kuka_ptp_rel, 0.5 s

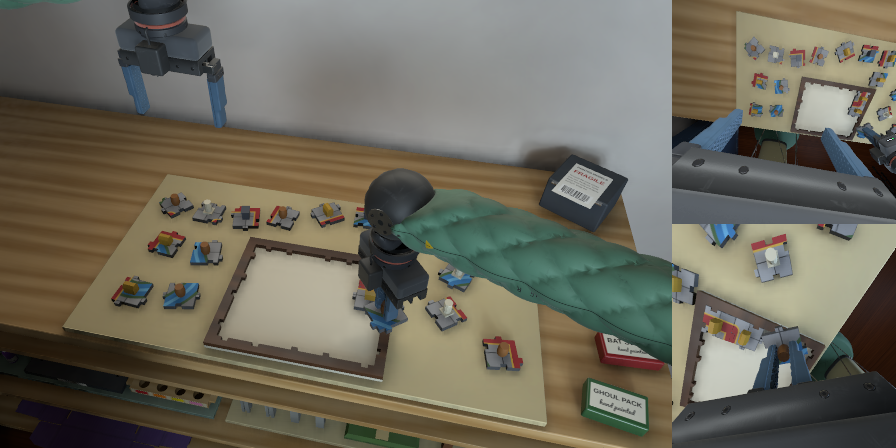R joints 122 63 -116 133 -79 82 -65, 558 -271 91, 0 0 -100, -75 -67 0, 16. L joints 119 36 -91 110 -62 97 -105, 639 63 321, 0 0 -100, 0 -100 0, 110. Torso joints 502. Camera 78 -316 733, 69 18 -70, 27 -96 2

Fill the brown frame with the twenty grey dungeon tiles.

R: PTP_REL {A1 -0.58, A2 -4.00, A3 -1.79, A4 -0.63, A5 -0.69, A6 -3.43, A7 36.22}
R: GRIP(0.0)
L: PTP_REL {A1 0.09, A2 -0.09, A3 0.04, A4 -0.08, A5 0.08, A6 0.08, A7 0.04}
SET_torso({t1 -1.2})
